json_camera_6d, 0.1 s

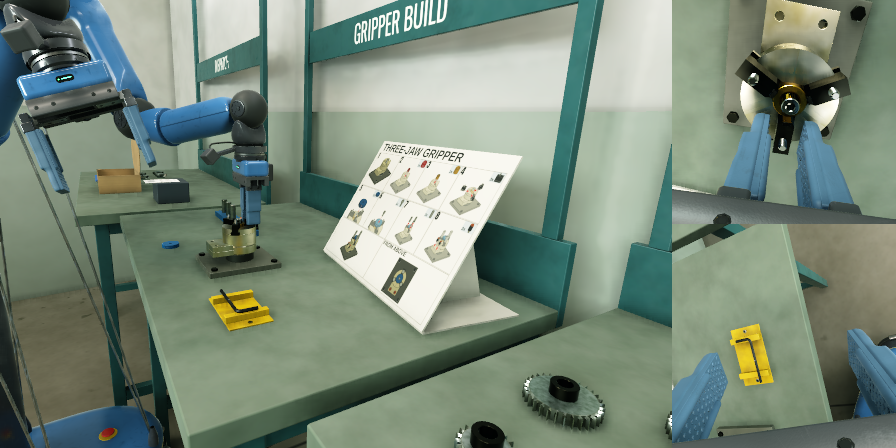R -286 -68 509, 36 93 7, -87 36 -35, 94. L -183 -15 880, -3 97 24, -49 -22 84, 24. Base. Camera 305, 3 -97 -24
{"right": {"position": [-0.286, -0.068, 0.509], "rotation": [0.348, -0.062, -0.935, -0.866, 0.362, -0.346], "gripper": 0.094}, "left": {"position": [-0.183, -0.015, 0.880], "rotation": [-0.869, 0.090, -0.487, -0.494, -0.224, 0.840], "gripper": 0.024}, "base": [0.000, 0.000, 0.000]}

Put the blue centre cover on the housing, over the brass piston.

{"right": {"position": [-0.286, -0.069, 0.509], "rotation": [0.348, -0.062, -0.935, -0.865, 0.362, -0.346], "gripper": 0.094}, "left": {"position": [-0.191, -0.041, 0.878], "rotation": [-0.934, 0.073, -0.349, -0.356, -0.235, 0.905], "gripper": 0.058}, "base": [0.000, 0.000, 0.000]}
